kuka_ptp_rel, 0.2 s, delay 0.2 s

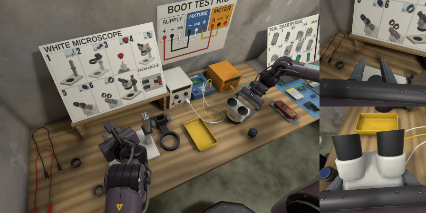R joints 70 49 -81 79 -66 32 -160, 508 -150 65, -13 70 -70, 98 18 0, 98. L joints 95 104 -101 128 -29 -36 -73, 521 441 226, 84 22 -50, 26 -97 0, 34. Torso joints 704. Base. Camera 151 399 762, 60 -23 -77, -38 -92 -1

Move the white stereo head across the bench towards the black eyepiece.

R: PTP_REL {A1 -0.13, A2 -0.21, A3 -0.17, A4 -0.41, A5 0.13, A6 0.05, A7 -0.25}
R: GRIP(87.8)
L: PTP_REL {A1 0.00, A2 -0.15, A3 -0.01, A4 -0.10, A5 -0.05, A6 -0.03, A7 0.06}
